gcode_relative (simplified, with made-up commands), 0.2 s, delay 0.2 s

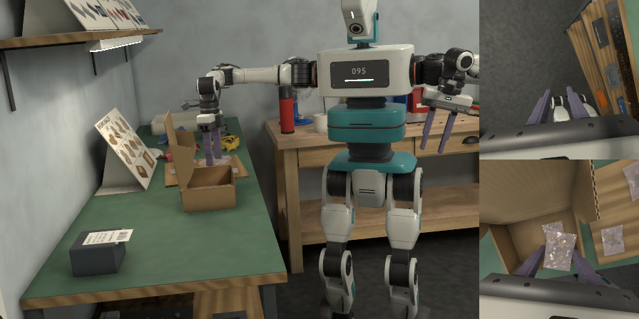R 433 -450 117, 4 2 -100, -99 -12 -4, 71. L 397 264 171, 4 -25 -97, 17 -95 26, 40. Base. Camera 1944 399 568, -87 -43 -26, -42 90 -8

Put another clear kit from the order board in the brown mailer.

T1 G91 G1 X47.3 Y13.1 Z-3.2 A0.4 B2.0 C9.2 S61.0
